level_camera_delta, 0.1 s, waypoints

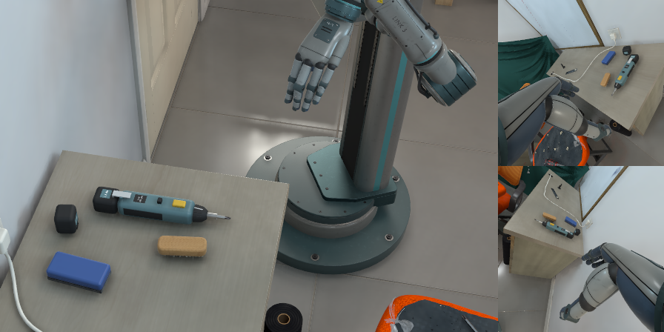R -68 1032 1475, 0 100 0, -57 0 -82, 93, tips 15 -10 122, 21 103 119, 4 105 123, -13 105 119, -28 101 98. L 138 1020 1128, 0 100 0, 57 0 82, 92, tips 39 -3 124, 22 -110 116, 4 -111 122, -13 -108 118, -28 -102 98. Camera 1326, 2 74 67, 100 -3 0

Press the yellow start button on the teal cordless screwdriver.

L500500500500500500437t523403453i505470477m500466480r496468475l490483484
